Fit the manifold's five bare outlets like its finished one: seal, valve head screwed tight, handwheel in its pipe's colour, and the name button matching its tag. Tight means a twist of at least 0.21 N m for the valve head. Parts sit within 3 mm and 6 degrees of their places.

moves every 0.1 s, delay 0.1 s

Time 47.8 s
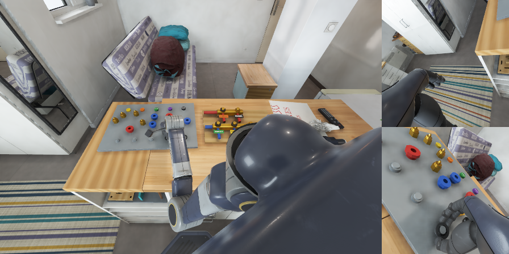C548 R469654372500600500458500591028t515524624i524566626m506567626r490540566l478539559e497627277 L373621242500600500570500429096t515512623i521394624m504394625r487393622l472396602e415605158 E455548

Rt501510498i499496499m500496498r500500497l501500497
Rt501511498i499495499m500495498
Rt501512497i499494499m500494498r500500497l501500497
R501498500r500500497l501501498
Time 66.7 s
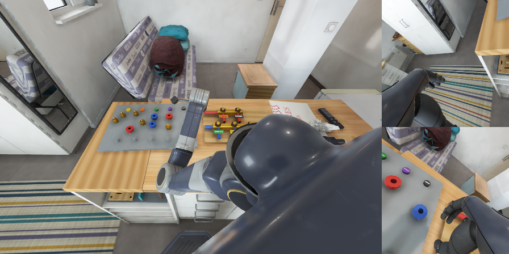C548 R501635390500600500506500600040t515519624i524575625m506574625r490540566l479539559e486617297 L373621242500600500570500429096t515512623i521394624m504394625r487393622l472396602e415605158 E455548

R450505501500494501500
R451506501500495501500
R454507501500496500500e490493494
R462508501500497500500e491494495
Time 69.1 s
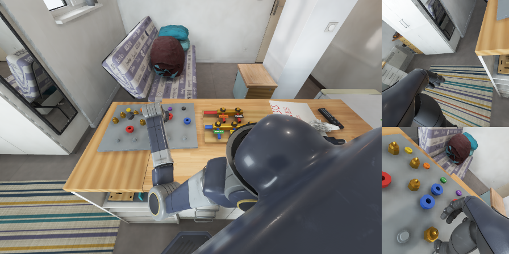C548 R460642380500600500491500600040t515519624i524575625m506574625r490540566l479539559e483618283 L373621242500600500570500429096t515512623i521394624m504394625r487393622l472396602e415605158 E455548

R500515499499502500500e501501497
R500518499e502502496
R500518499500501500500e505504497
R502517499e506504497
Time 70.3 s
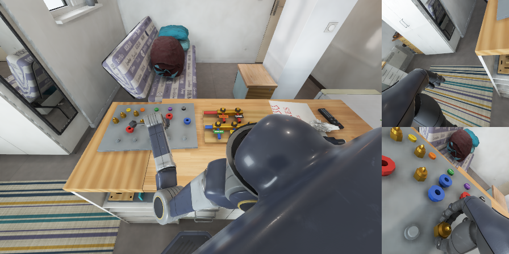C548 R459655379500600500493500600026t515525625i524565626m506567625r490540566l479539559e486621281 L373621242500600500570500429096t515512623i521394624m504394625r487393622l472396602e415605158 E455548

R501500500t501515496i499492498m500493498
Rr500500497
Rt501516496i499491498m500492498r500500497l501500498
R501498500m500492497l500500498
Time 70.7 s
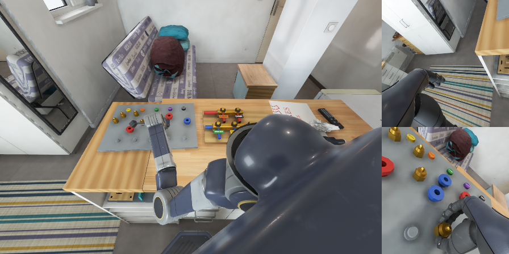C548 R459655379500600500494500600023t515527624i524564625m506565625r490540562l479539556e486621281 L373621242500600500570500429096t515512623i521394624m504394625r487393622l472396602e415605158 E455548

R501493500m500491497r500500497l500500498
R504486500t502517495i498491497r500500497l500500498
R516481501500499500500l500501498
R530478502500498500500t502516495i498492497m499492497r500501498l500501498
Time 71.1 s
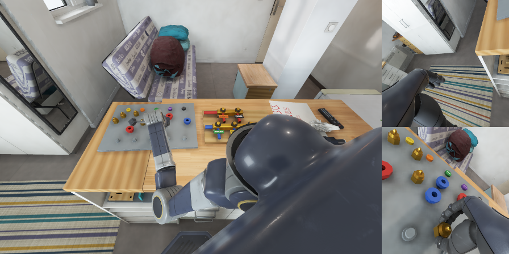C548 R462649380500600500493500600023t515527624i524563625m507565625r491540559l479539553e486620282 L373621242500600500570500429096t515512623i521394624m504394625r487393622l472396602e415605158 E455548

R543480502500496500500
R550484503500494500500
R554487504500493500500t502517496r499501499l500501499
R554488504500492500500e506502516
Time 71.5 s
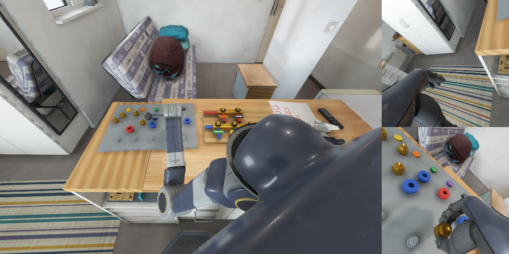C548 R482642381500600500485500599023t515527624i523564625m506565625r490541557l479540552e490623285 L373621242500600500570500429096t515512623i521394624m504394625r487393622l472396602e415605158 E455548

R554489504499492500500
R554490504499492500500r500501499l500501499
R554490504500492500500
R554490504500493500500
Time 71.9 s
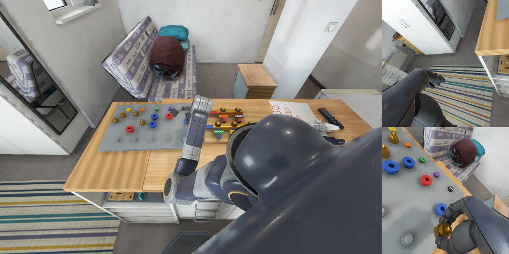C548 R506637383500600500473500596023t515527624i523564625m506565625r490542556l478542551e493623296 L373621242500600500570500429096t515512623i521394624m504394625r487393622l472396602e415605158 E455548

R555490504500493500500
R554490503500492500500
R554491503500492499500
R554490504500492499500e521486540
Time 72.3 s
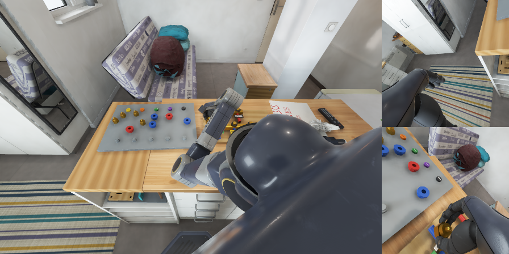C548 R530633384500600500462500592023t515527624i523564625m506565625r490542556l478542551e500619312 L373621242500600500570500429096t515512623i521394624m504394625r487393622l472396602e415605157 E455548

R554490504500492500500e525483540
R554490503500493500500
R554490503500493500500
R554490503500492500500
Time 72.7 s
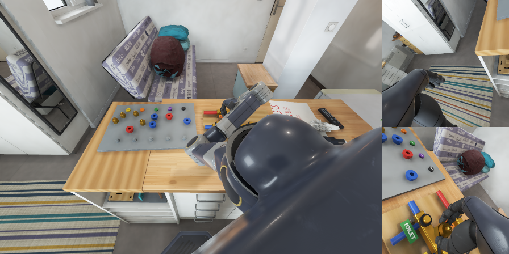C548 R553629386500600500451500587023t515527624i523564625m506565625r490542556l478542551e514612328 L373621242500600500570500429096t515512623i521394624m504394625r487393622l472396602e415605157 E455548

R553491503500493500500
R550493503500494500500
R543495502500496500500
R535497501501498499500
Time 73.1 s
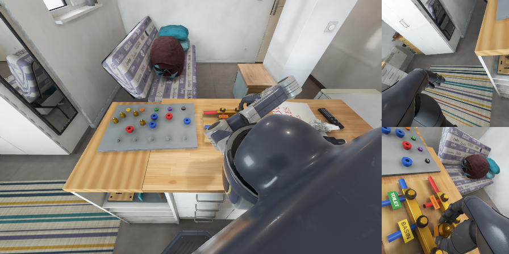C548 R575626388499600499443500582023t515527624i523564625m506565625r490542556l478542551e532604337 L373621242500600500570500429096t515512623i521394624m504394625r487393622l472396602e414605157 E455548

R525501500501499499500
R517504500
R508503500
R502500499
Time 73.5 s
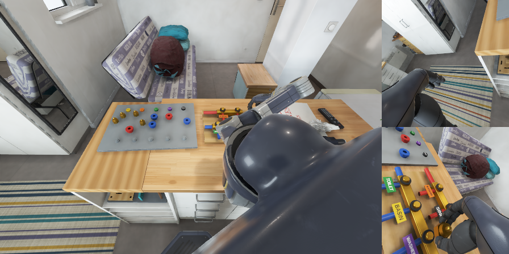C548 R583627388500600500442500581023t515527624i523564625m506565625r490542556l478542551e538602337 L373621242500600500570500429096t515512623i521394624m504394625r487393622l472396602e414605157 E455548

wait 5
R500499498
hold
hold
R499506498
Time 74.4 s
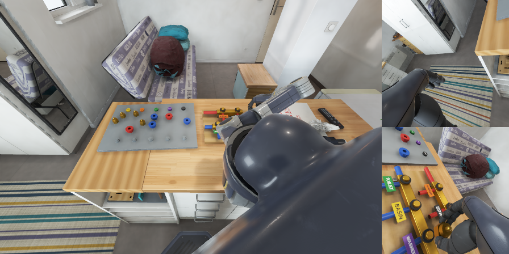C548 R583627388500600500442500582023t515527624i523564625m506565625r490542556l478542551e538602337 L373621242500600500570500429096t515512623i521394624m504394625r487393622l472396602e414605157 E455548

R499514498e496504498
R500518498
R500517499
R500514499
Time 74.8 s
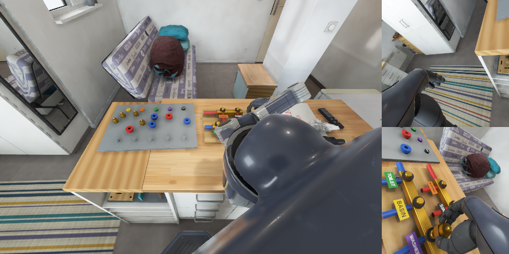C548 R582635388500600500442500582023t515527624i523564625m506565625r490542556l478542551e537605336 L373621242500600500570500429096t515512623i521394624m504394625r487393622l472396602e414605157 E455548

R500511498
R500508498
R500506499
R500504499
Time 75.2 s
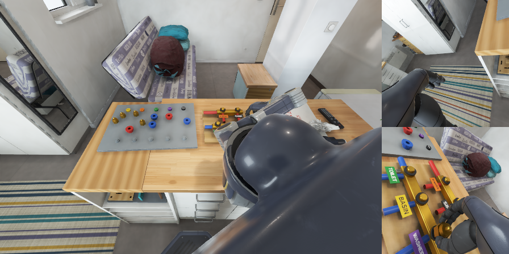C548 R582639388500600500442500582023t515527624i523564625m506565625r490542556l478542551e537607334 L373621242500600500570500429096t515512623i521394624m504394625r487393622l472396602e414605157 E455548

R500503499
R500502499
hold
hold
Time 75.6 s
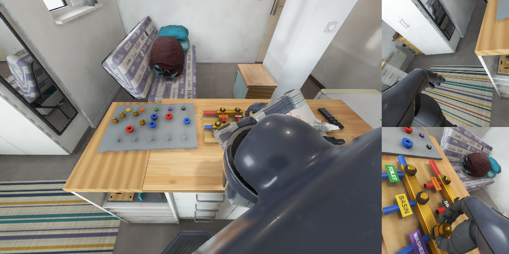C548 R582640388500600500442500582023t515526624i523563625m506565625r490542556l478542551e537607334 L373621243500600500570500429096t515512623i521394624m504394625r487393622l472396602e414605158 E455548

hold
R500500499500505501500
R500499499500514501500
R500499499500531500500
R500499499499547500500e458513489
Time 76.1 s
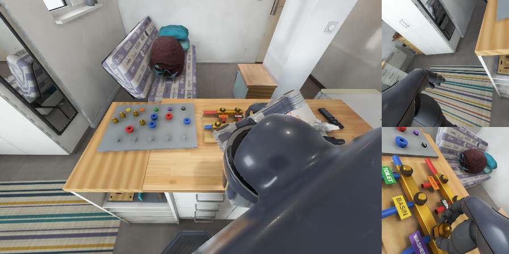C548 R582640388500600500456500590023t514526624i523563625m506565625r490542556l478542551e531610332 L373621242500600500570500429096t515512623i521394624m504394625r487393622l472396602e414605157 E455548

R500499499500554500500
R501499499500554499500
R501499499500553499500e460502487
R501500498500553500500
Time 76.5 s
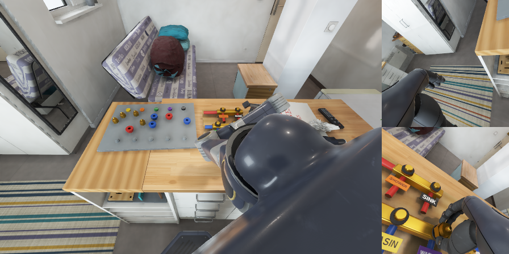C548 R583640388500600500534501594023t514527624i523564625m506565625r490542556l478542551e512613326 L373621242500600500570500429096t515512623i521394624m504394625r487393622l472396602e414605157 E455548

R501499498500552500500
R501499498499551499500
R501500498499550499500
R501500498499550500500
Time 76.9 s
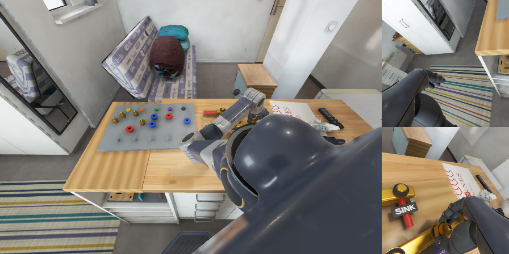C548 R583640388499600500590501543023t515527624i523564625m506566625r490542556l478542551e503608327 L373621242500600500570500429096t515512623i521394624m504394625r487393622l472396602e415605157 E455548

R501499497500542500500
R501499497499527499500
Rt500508498i500495499m500495498
R500499497499497500500t499500500i500500501m500500501
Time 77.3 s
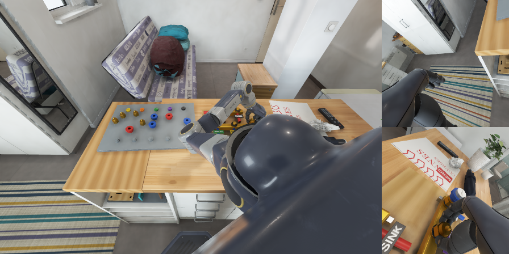C548 R583640388500600500600500492023t515527624i524564625m506566625r490542556l478542551e504603332 L373621242500600500570500429096t515512623i521394624m504394625r487393622l472396602e415605157 E455548

R500499498500481501500t500499500i500502500m500502500
R500500498500464501500t499498500i499503500m500503500
R499500498500453500500t499497499i500503499m500504499e496514486
R500499499500451500500t500496500i500504500m500504500r500499502l500499501
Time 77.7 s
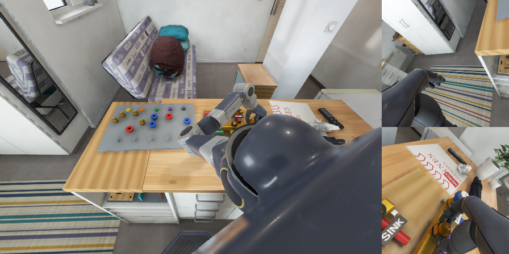C548 R583640388499600500595501530028t515525625i524568626m506568625r490542556l478542551e502608327 L373621242500600500570500429096t515512623i521394624m504394625r487393622l472396602e415605157 E455548

R500499499500452500500i500504500m500503500r500497503l501497503
R501500499500451500500i500503500r500499506l500499504
R501500499501448501500i500501500l500499503
R501499499501446501500r500500504l500501504
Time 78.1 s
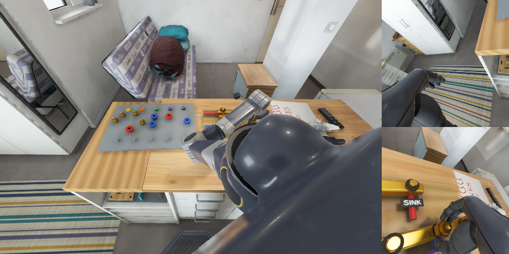C548 R583640387500600499550501587036t515522625i524572626m506572625r490540561l478540554e512612327 L373621242500600500570500429096t515512623i521394624m504394625r487393622l472396602e415605157 E455548

R501499500501445501500t500505500i500496500m500496500r500500505l501499505e543493516
R501500500501445501500t500506500i500494500m500495500
R501499499501447501500m500495500
R501499498500461501500t500505499i500497499m500498499r500501500
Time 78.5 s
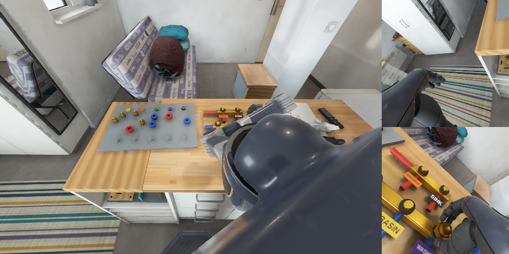C548 R582640388501600500469500595027t515526625i524568626m506568625r490540566l479539559e531609333 L373621242500600500570500429096t515512623i521394624m504394625r487393622l472396602e414605157 E455548

R501499499500478501500t501510497i499496498m500496498r500500497l500500498
R500499499500495501500t501516495i499494498m500493497
R500498499500510500500i499494499r500500497l501500497
R500498500500529500500t499515496i499493499m500493498r500500497l501501497e473507496
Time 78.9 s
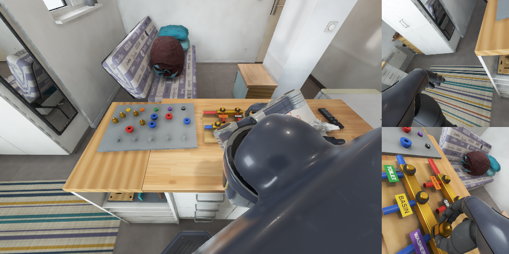C548 R582640387500600499447500585023t516528624i523566625m506567625r490540564l479539558e534608334 L373621242500600500570500429096t515512623i521394624m504394625r487393622l472396602e414605158 E455548

R500499500500546500500m500492498r500500497
R500499499500553500500r500500497l500500498
R501499499500555499500i499495499m500493498r500500497l500500498e454508484
R502499499500554499500t502512497i499496499m499494498l500500498
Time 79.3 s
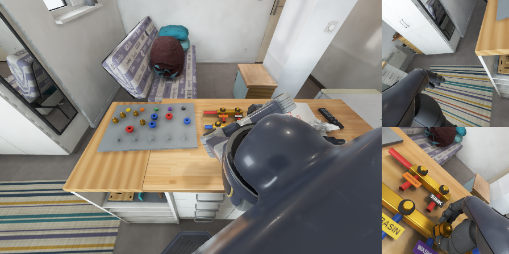C548 R582640388499600499512501599023t514528624i523565625m507567625r490540560l479540555e516612329 L373621242500600500570500429096t515512623i521394624m504394625r487393622l472396602e414605158 E455548

R502499498500553499500t502509498i500498499m499496498r500501497l500501498
R502499498500552499500t501507498l500501498
R501499498500551499500t500506499
R501499498500550500500t499507498i499496499m500494498r499501499l500501499
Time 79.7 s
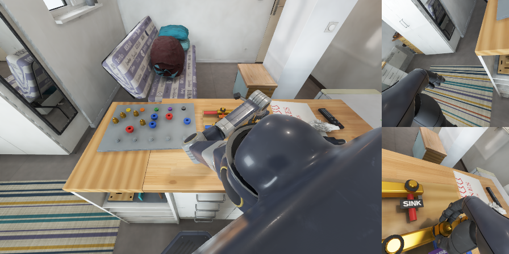C548 R583640388499600500580500561024t516528624i524566625m506568625r490541557l478541552e503609326 L373621242500600500570500429096t515512623i521394624m504394625r487393622l472396602e415605157 E455548

R501499498499550500500t500511497i499493498m500492497
R501499497499543500500t500513496m500491497r500501499
R501498497499529499500t500514496i499492498r500502499
R501498497499513500500t500508498i499496499m500495498r500501500
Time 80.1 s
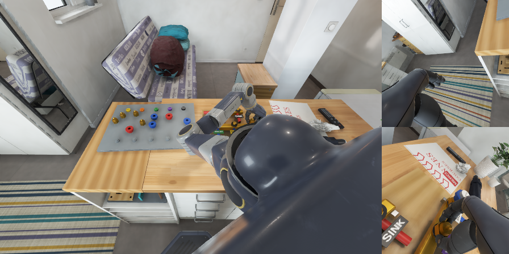C548 R583640388500600500600500498023t516529624i524566625m506567625r490542556l478542551e503603332 L373621242500600500570500429096t515512623i521394624m504394625r487393622l472396602e415605157 E455548

R501498496500498500500t500501500i499500500m499500500r500499500
R501498496500483500500t500499500i500502500m500502500e493505493
R501499496500466501500t499498500i500503500m500503500e498518484
R500499497500454501500t499497500i500504500m500504500e505525480
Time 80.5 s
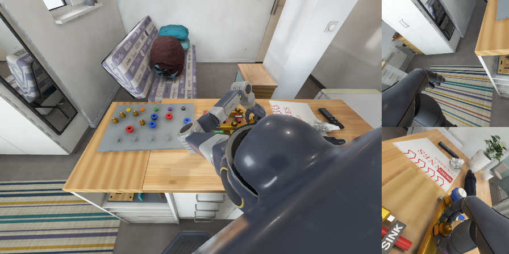C548 R583640388500600500599500510026t517527624i524568625m506568625r490541556l478542551e503606329 L373621242500600500570500429096t515512623i521394624m504394625r487393622l472396602e415605157 E455548

R500499499500449500500
R501500500500449500500m500501500
R501500500501448500500
R501499500501447501500t499498500r500499502l501498502
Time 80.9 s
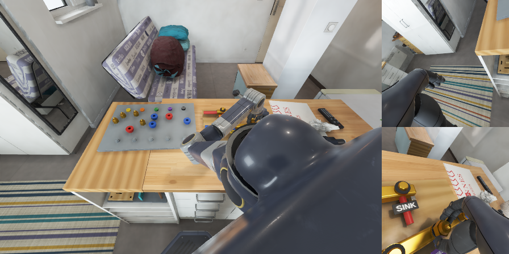C548 R583640388500600499566501575032t516524624i524571625m506572625r490541556l478542551e509613325 L373621242500600500570500429096t515512623i521394624m504394625r487393622l472396602e415605158 E455548

R501499499501446501500r500499506l501497503
R501499499501444501500t499503500i500498500m500497500r500499509l501498508e541493516
R501499500501444500500t499505500i500496500m500496500
R501499500502446501500t500504500m500496500
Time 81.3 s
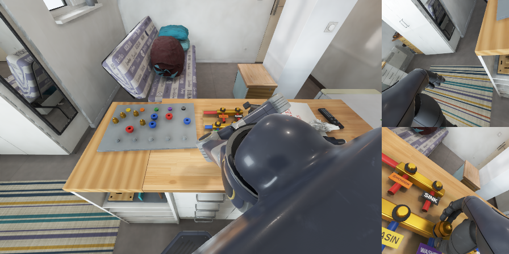C548 R583640388500600498490502600030t515525624i524570625m506570625r490540563l479539557e527611331 L373621242500600500570500429096t515512623i521394624m504394625r487393622l472396602e414605158 E455548

R501499498501460501500t500501500i499500500m501500500
R501498499501477501500t500506498i499499499m500498499l500500499
R500498499501494501500t501513497i499496499m500495498r500500497l500500497
R499499499501509500500t501517496i499494499m499493498
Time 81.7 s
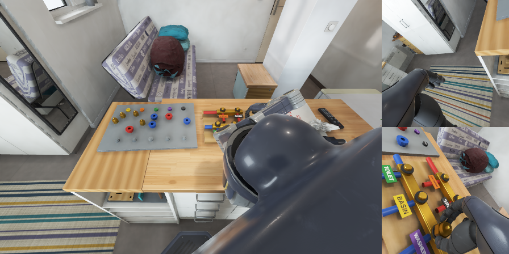C548 R583640388500600499444501583026t516527624i523568625m506568625r490540566l479539559e537608333 L373621242500600500570500429096t515512623i521394624m504394625r487393622l472396602e414605157 E455548

R499499499501529500500t501515496r500500497l501500497e473509494
R499499500500546500500t501516496i499493499m500493498r500500497l501501498
R500499500500553500500t501516495l501501498
R500499499500555499500m500492497r500500497l500500498e455510484
